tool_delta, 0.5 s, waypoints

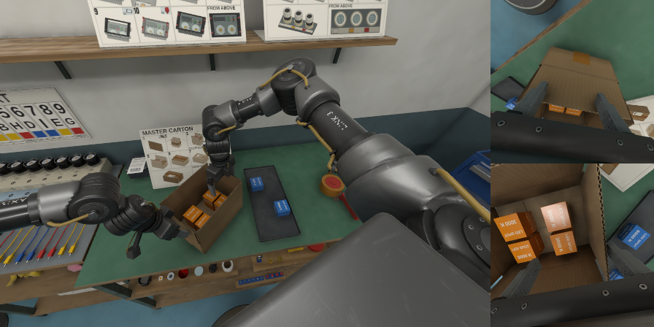R -89 570 452, -1 100 0, 56 1 83, 110. L -230 575 271, 20 93 30, -83 0 56, 80. Base. Head -29 45. Camera 755, 0 71 70, 100 0 0

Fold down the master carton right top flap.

R500448514500500500500 L457499539500476500500 B500500500
